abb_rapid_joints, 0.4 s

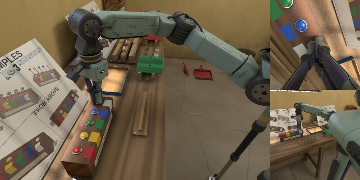R joints 12 111 -86 74 -71 98 -16, 742 273 103, 1 1 -100, 99 -17 1, 0. Torso joints 578. Base. Camera 438 604 479, 34 -71 -62, -90 -44 1
MoveAbsJ [11.7,111.1,-86.3,74.1,-70.6,98.5,-15.7], vmax, fine, tool0;
g_MoveTo 0.0;
Set_torso [577.8];
Set_base [0.0,0.0,0.0];

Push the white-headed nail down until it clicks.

MoveAbsJ [11.1,111.6,-86.4,73.1,-70.0,99.7,-15.9], vmax, fine, tool0;
g_MoveTo 40.0;
Set_torso [576.4];
Set_base [0.0,0.1,0.0];
